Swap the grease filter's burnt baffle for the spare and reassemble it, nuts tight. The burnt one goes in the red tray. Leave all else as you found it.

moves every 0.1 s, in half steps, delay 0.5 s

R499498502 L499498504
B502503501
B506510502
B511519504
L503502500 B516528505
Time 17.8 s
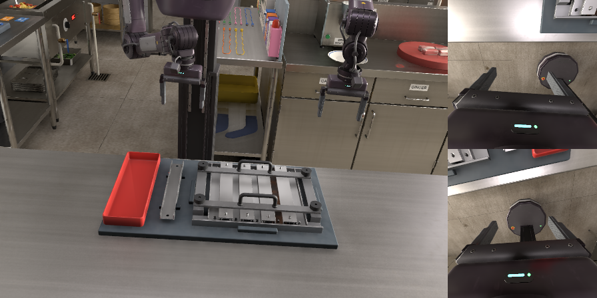C532 R478650553500600500401500511110e431626624 L600648543500600500401500511110e611551610

B521536507
B525543508
B528548510
B529551510
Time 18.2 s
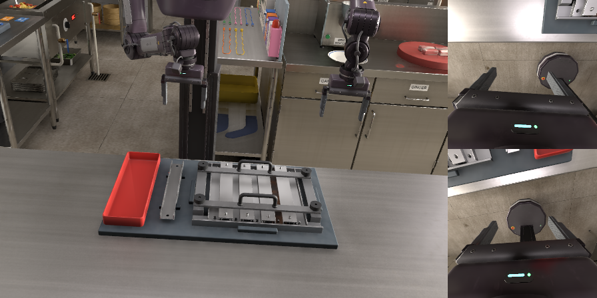C532 R479649552500600500401500510110e433626622 L602647543500600500401500510110e613551609

R496500505 B529552510
B529551510
R496498505 B528548510
B526544509
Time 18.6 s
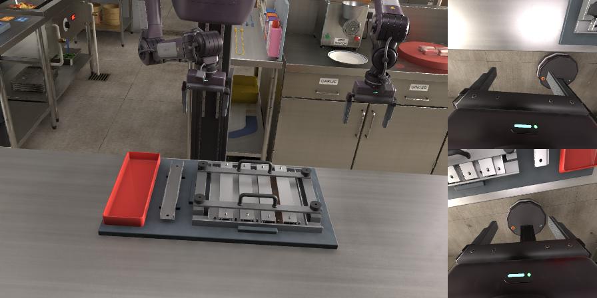C532 R499650539500600500400500508110e447626611 L621648533500600500400500508110e628552602

B522539508
B518531506
B513523505
B508514503
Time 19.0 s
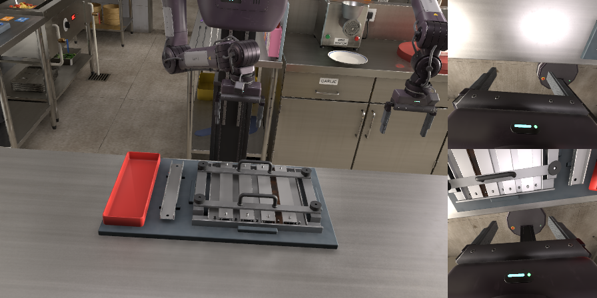C532 R524650524500600500400500505110e470626595 L647648522500600501400500505110e650551591

hold
hold
hold
hold
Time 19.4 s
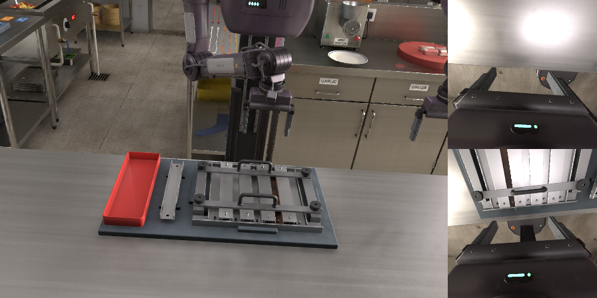C532 R542650514500600500400500503110e487626583 L665648514499600501400499502110e668550583

hold
hold
hold
hold
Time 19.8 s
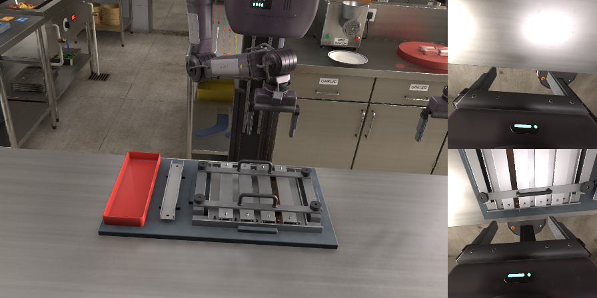C532 R543650514500600500400500502110e491626580 L666648514500600500400500502110e672550582

hold
hold
R499498502 L499496504
R499488502e504488495 L500486503e500496500
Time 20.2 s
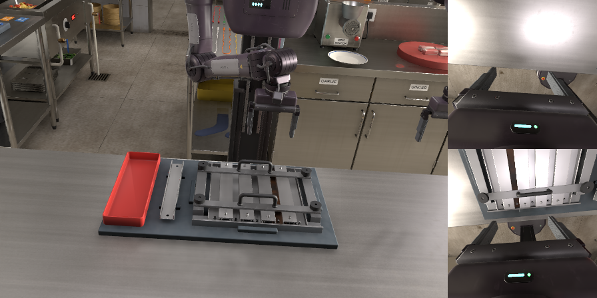C532 R544650513500600500400500502110e491626580 L667648514500600501400500502110e672551582

R499470502e503470497 L499470504e500480500
R499456502e503458497 L499456504e500466500
R497454503e504456495 L497452503e500464500
R497460503e503458497 L498460506e500470500
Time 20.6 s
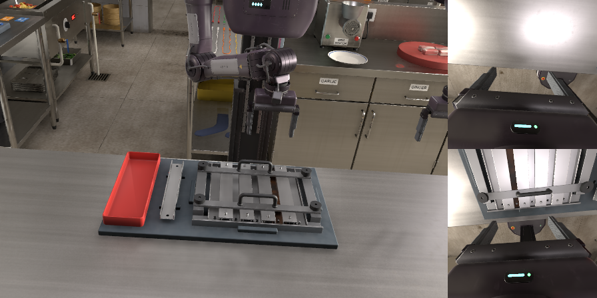C532 R544650513500600500400500502110e491626580 L667648514500600500400500502110e672551582

R497472503e501468498 L497470503e500482500
hold
hold
hold
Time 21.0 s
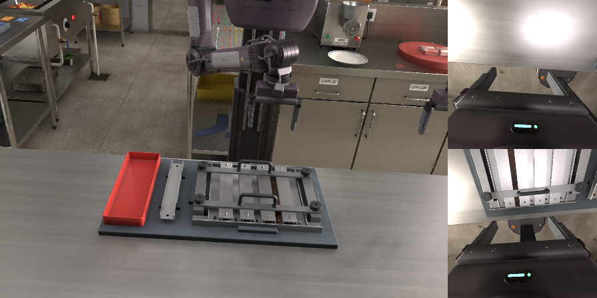C532 R544644513500600500400500502110e491621580 L667642513500600500400500502110e672545582

hold
hold
hold
L495500503
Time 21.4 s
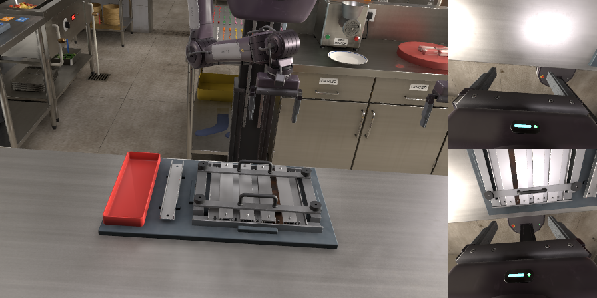C532 R544638513500600500400500502110e491614580 L667636514500600500400500502110e672539582

L490508502500502503500
L487516500499506507500
L481524497498508509500
L471534494498510512500e496548492
L459540490499514514500
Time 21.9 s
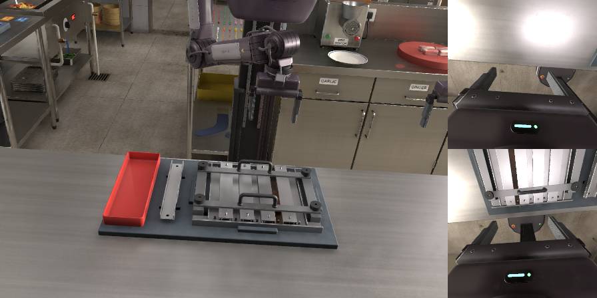C532 R544638513500600500400500502110e491615580 L667636514500600500400500502110e672539582

L446546481497520516500
L430552475497526516500e482574472
L415552468496530517500e476570460
L399546458495534519500e467572452
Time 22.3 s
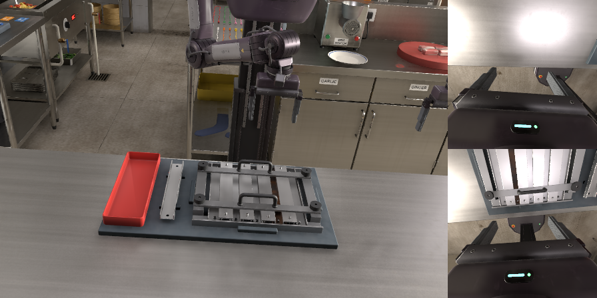C532 R544638513500600500400500502110e491615580 L664641513494600500400494507110e672545582

L383542453493540521500e459570437
L371534445490548518500e449564427
L364522442489552514500e443552419
L359510441488556511500e435538412
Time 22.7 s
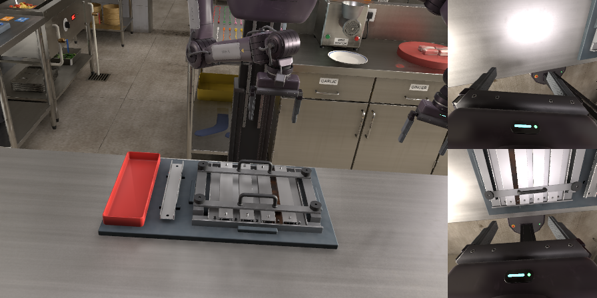C532 R544638513500600500400500502110e491615580 L650652508482598501405482524110e669559578

L364500442486558507500e429526407
L374494442486556501500e423512408
L391490443487554494500e419500412
L408486448486550489500e420490418
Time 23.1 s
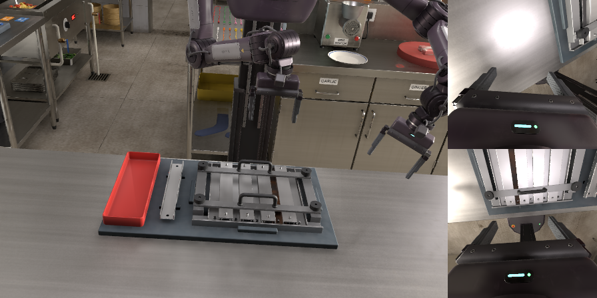C532 R544638513500600500400500502110e491615580 L624661496468595504422471555110e660574565

L423482452486546483500e422480428
L436476452485542480500
L447472454485538480500
L456470459485534480500
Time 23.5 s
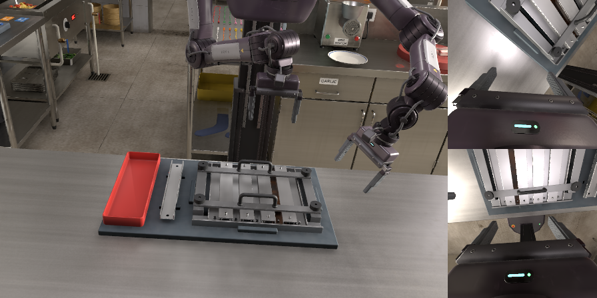C532 R544638513500600500400500502110e491615580 L595662483468594510454475585110e645580545

L465470463487530481500
L473472470490524484500
L481478479492516488500
L489484488495510493500
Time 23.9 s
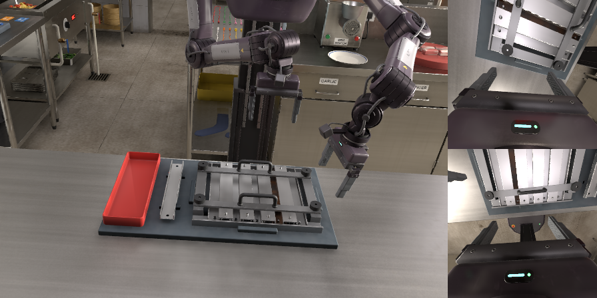C532 R544638513500600500400500502110e491614580 L579658471483598508484489598110e628576530

L495492496498506496500
L497496500
hold
hold
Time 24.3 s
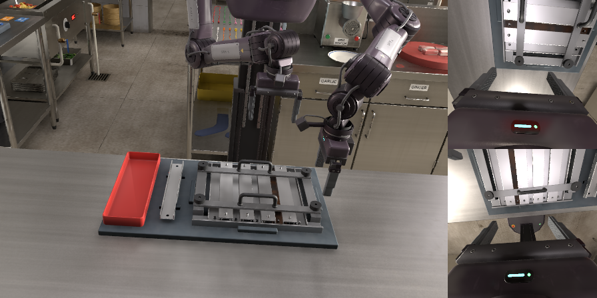C532 R544638513500600500400500502110e491614580 L572652463497600502505499600110e616570522

hold
hold
L499498504
L499496507
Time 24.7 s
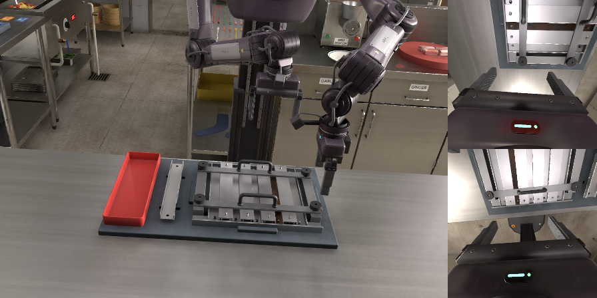C532 R544638513500600500400500502110e491614580 L571651462500600500509500600110e613568520

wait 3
R488504490500546500460 L497508503500532500460e496480492
R473512473500592500460 L497518503499562502460e497460482
R453520453498606499460 L499522502499572502460e494464485
R437526438498608499500 L499524502498574499500
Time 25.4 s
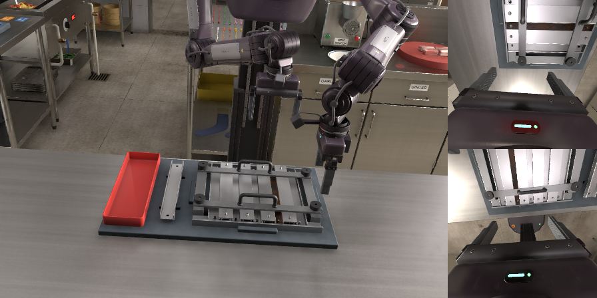C532 R544638513500600500400500502110e491614580 L571650462500600500509500600110e613568521

R429532429500608500500 L497526503498574499500
R428532424500606500460 L497524503500574500460
R426532423499606502460 L500524503500574500464
R426532423499606502470 L500524503500574500500
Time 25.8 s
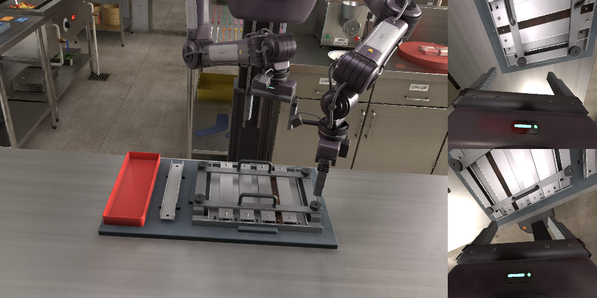C532 R540640509500600500411500545110e489614578 L571653462500600500538500593110e614564519

R426532423499606502500 L500524503500574500500
R428534424497606500500 L499524502497574500500
R428538424497608500500 L497526503497574500500
R431544430500608500500 L499526504500574500500
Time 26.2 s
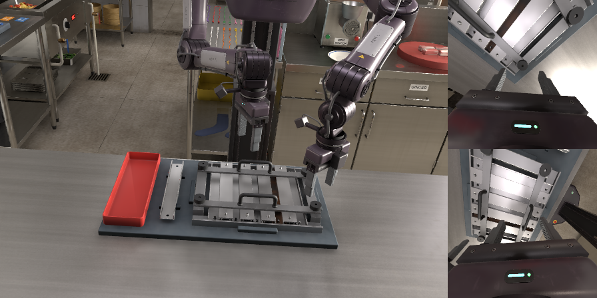C532 R524647493501600501473500596070e485613571 L571659462500600500582500557070e612562518

R445560444500606500500 L502524504500574500500
R461572460499606502500 L499524504500574500500
R484564482499606502500e549462460 L502522504500572500500
R500544497499598502500e528478479 L502518504500568500500
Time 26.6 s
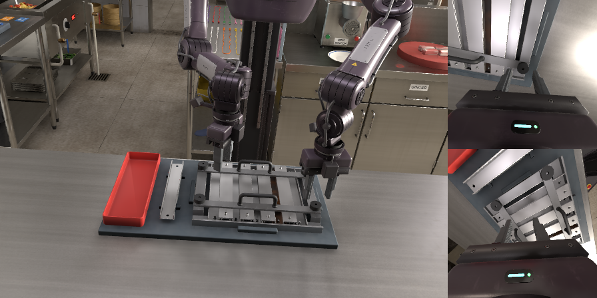C532 R510654477500600500544500590044e486610561 L571665462500600500599500511044e609562517

R502522504499560502500e512490489 L501510506498542499500
Re504494493 L499500504498514499500
R500496503497502500500 L499496504500502500500
L500498503
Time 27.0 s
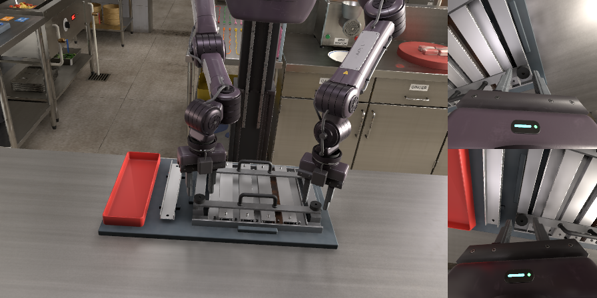C532 R496669463501600501598499517044e496601548 L571672462500600500586500449044e605562517

hold
hold
hold
hold
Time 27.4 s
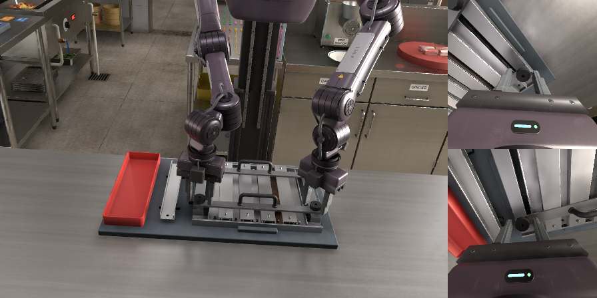C532 R496674463500600500598500481044e500599546 L571673462500600500570500429044e603562516

R499496504
L501496506
hold
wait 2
R497498503500500500460 L500498503500500500460
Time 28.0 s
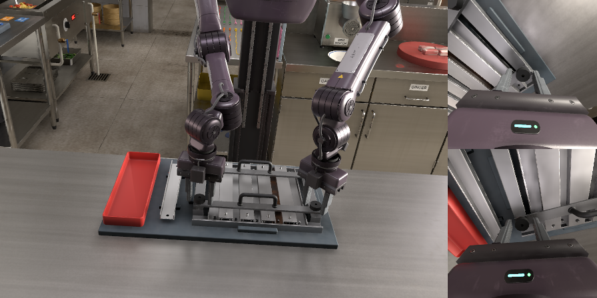C532 R497674463500600500598500481044e500600547 L571674462500600500570500429044e602562516

R497498503500500500460 L502498504500500500460
R497498503500500500460 L502498504500500500460
hold
L500498503500500500467
R499498504500500500470
hold
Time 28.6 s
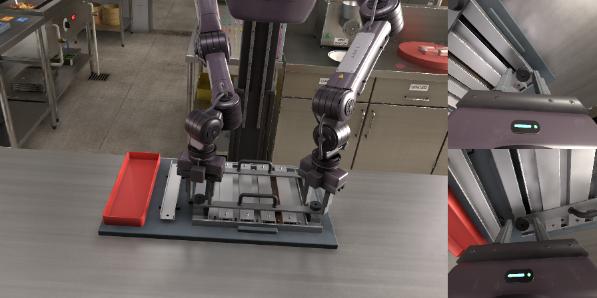C532 R496674463500600500598500481044e500600547 L571673462500600500570500429044e603562516

hold
R499498504500474500500 L499498504500474500500
R499498504500430500500 L499498504500430500500
R499498504500398500500 L499498504500398500500
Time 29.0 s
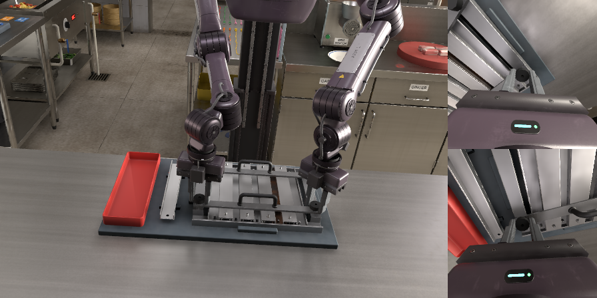C532 R496674463500600500598500481028e500600547 L571674462500600500570500429028e603562516

R499498504500388500500 L499498504500388500500
R499498504500388500500 L499498504500388500500
R499498504500388500500 L499498504500388500500
R499498504500388500500 L499498504500388500500
R499498504500388500500 L499498504500390500500
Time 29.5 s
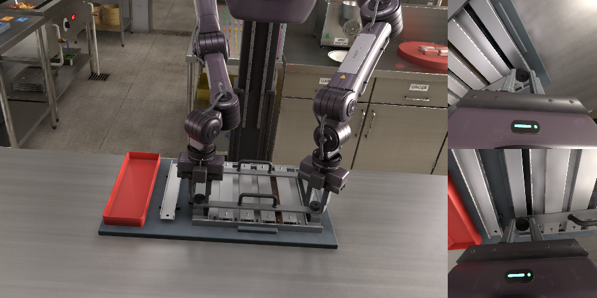C532 R496674463500600500600500505028e498601548 L571674462500600500586500448028e603564517

R499498504500388500500 L499498504500390500500
R499498504500388500500 L499498504500388500500
R499498504500388500500 L499498504500388500500
R499498504500388500500e476492488 L499498504500388500500
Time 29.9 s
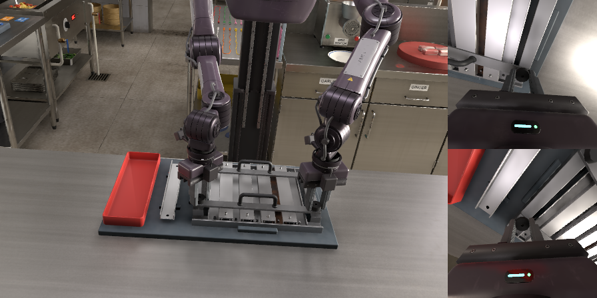C532 R496674463500600500562500579028e493604552 L571674462500600500595500530028e604569519

R499498504500388500500 L499498504500390500500
R499498504500388500500 L499498504500390500500
R499498504500388500500 L499498504500388500500
R499498504500390500500 L499498504500388500500
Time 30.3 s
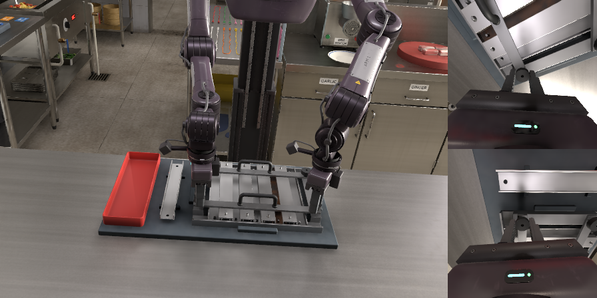C532 R496674463500600500492500600028e489606553 L571674462500600500550500587028e605573521

R499498504500388500500 L499498504500388500500
R499498504500388500500 L499498504500388500500
R499498504501388498500 L499498504500390500500
R499498504501388498500 L499498504500390500500
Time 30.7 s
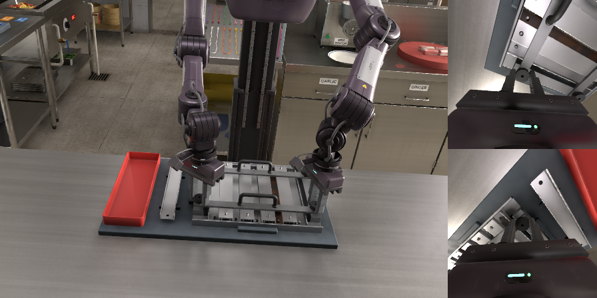C532 R496674463500600500414500551028e484605552 L571673462500600500458500591028e605577523

R499498504501388498500 L499498504500388500500
R499498504500388500500 L499498504500388500500e491508505
R499498504500390500500 L499498504500388500500
R499498504500390500500 L499498504500390500500
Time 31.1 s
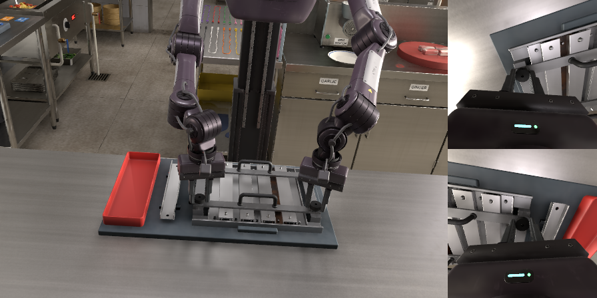C532 R496673463500600500405500469028e480602548 L571673462500600500404500527028e605581525

R499498504500390500500 L497498503499390502500e488528521
R499498504500390500500 L497498503499388502500e478548539
R499498504500388500500 L499498502499388502500e467562556
R499498504500388500500 L499498502499388502500e459562562
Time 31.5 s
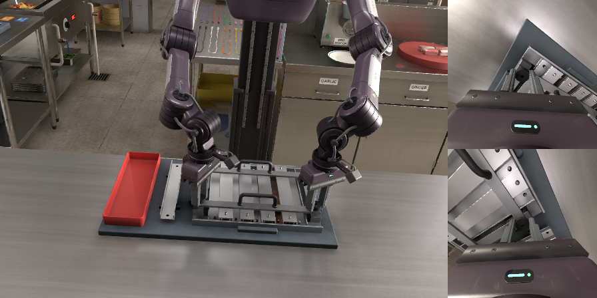C532 R496673463500600500462500408028e475596541 L571673462500600500416500446028e605584528

R499498504500390500500 L499498502499390502500e456552562
R499498504500390500500 L500498503499390502500e457538552
R499498504500390500500 L500498503500390500500e459522536
R499498504500392500500 L500498503500392500500
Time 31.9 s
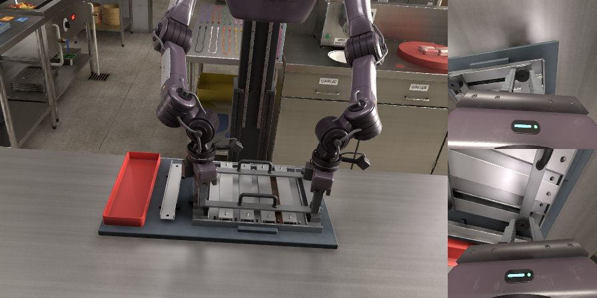C532 R496673463500600500543500410028e471590536 L571673462500600500485500401028e603592533

R499498504500394500500 L500498503499394502500e459496502
R499498504500394500500 L500498503499394502500e451484488
R499498504500410500500 L502498504500406500500e454478477
R499498504500452500500 L502498504500450500500
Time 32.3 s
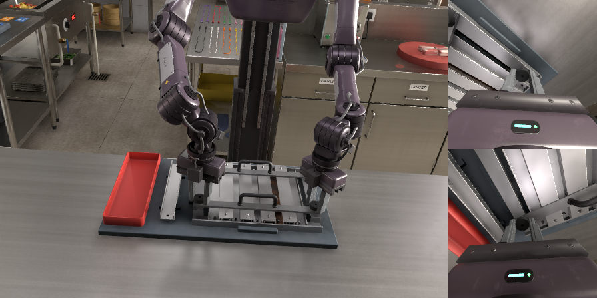C532 R496673463500600500596500473028e470586532 L571673462500600500564500424028e594604548

hold
hold
R501496506500500500500
hold
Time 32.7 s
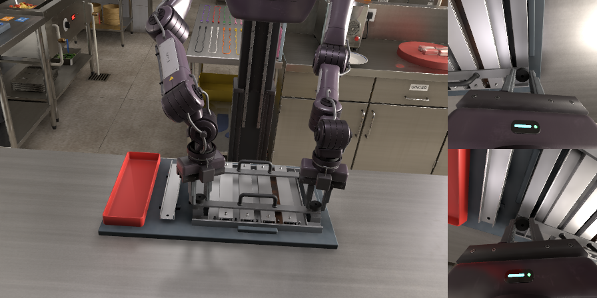C532 R496673463500600500585500552028e469582530 L571673462500600500600500494028e585604550

hold
hold
R501496506500502500511 L502498504500502500511
R499498504500508500500 L502498504500508500500
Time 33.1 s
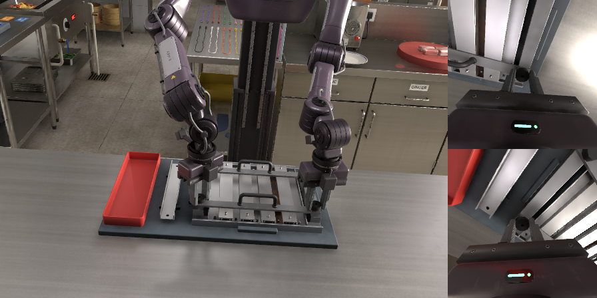C532 R496673463500600500572500570028e468581529 L571673462500600500599500517028e582603549

R499498504499522502500 L503498503500522500500
R499498504500562500500 L503498503500560500500e498494490
R502498504500600500500 L503498503500598500500
R503498503500616500500 L501496498500616500500
R504496501499618502500 L503498500500618500500
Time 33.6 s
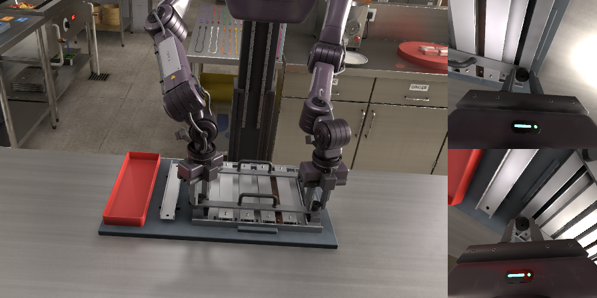C532 R496673463500600500571499570028e468581529 L571673462500600500599500517028e582603549

R503496503500618500500 L502498501499616502500
R503496503500618500500 L502498504499616502500
R502498504500616500500 L502498504500616500500
R500498503499616502500 L502498501500618500500
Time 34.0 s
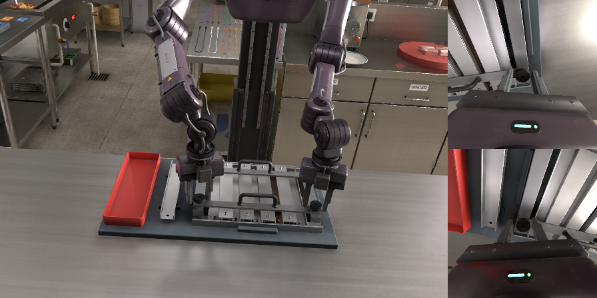C532 R496674464500600500598500522039e469583531 L571673462500600500593500463039e583604549

R500498503499618502500e516522516 L500498500500616500500
R500498503500618500500 L502498501499616502500
R502498504500616500500 L500498503499616502500e520486475
R502498504500616500500 L500498503500616500500
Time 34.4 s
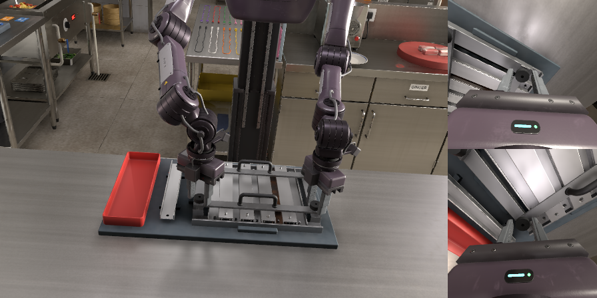C532 R496673463500600500584500446039e470587533 L571673462500600500540500408039e588606551

R500498503500616500500 L500498503501616498500
R500498503500616500500 L500498503502616501500
R500498503500616500500 L500496503502616501500
R500498503499616502500 L500496503500616500500
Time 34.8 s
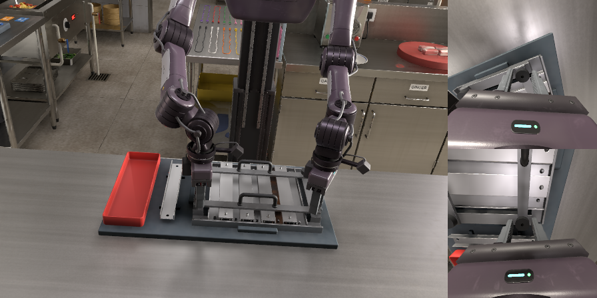C532 R496673463500600500510500401039e472592537 L571673462500600500453500412039e592605550

R500498503499616502500 L499498504500616500500
R500498503500616500500 L499498504500616500500
R502496504500616500500 L500498503500616500500
R500498503499616502500 L502498501500616500500
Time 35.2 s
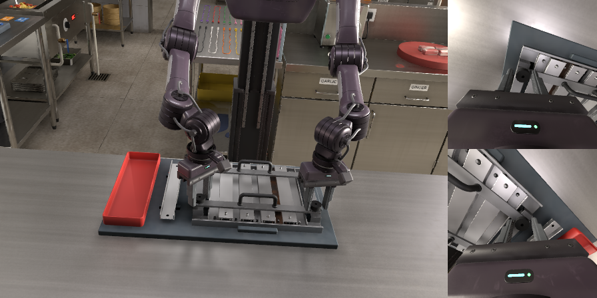C532 R496673463501600500421501438039e476598543 L572673462500600500400500493039e596602544

R499498502499616502500 L500496503500616500500
R500498503500616500500 L499496504500616500500
R500498503500616500500 L499498504500618500500
R499498502499616502500 L500498503500618500500
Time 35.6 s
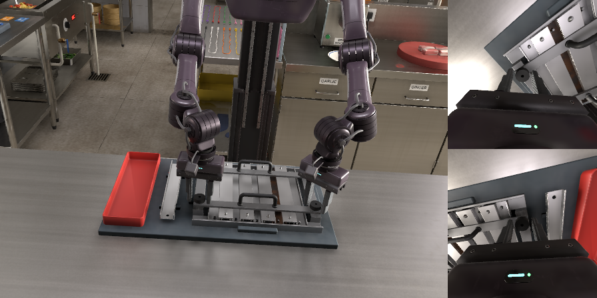C532 R496673463500600500401500512039e482603549 L571673462500600500425500566039e601596538

R499498502499616502500 L500496503500616500500
R500498503500616500500 L499496504500616500500
R500498503500616500500 L500498503498616499500
R499498502500616503500 L500498503498616499500
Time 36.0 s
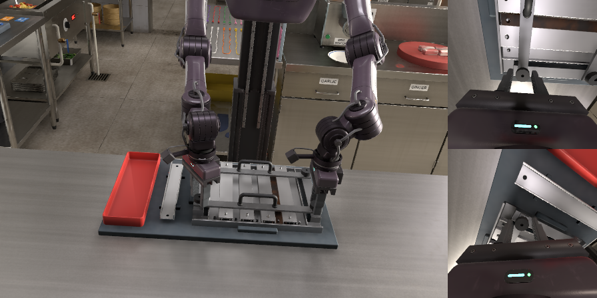C532 R496673464501600501457500590039e486606553 L571673462500600500516500599039e604590532

R499498502500616503500 L497496503500616500500
R497498503500616500500e522482477 L500496503500616500500
R499498502500616500500 L499496504500618500500
R499498504500608500500 L499496504500610500500
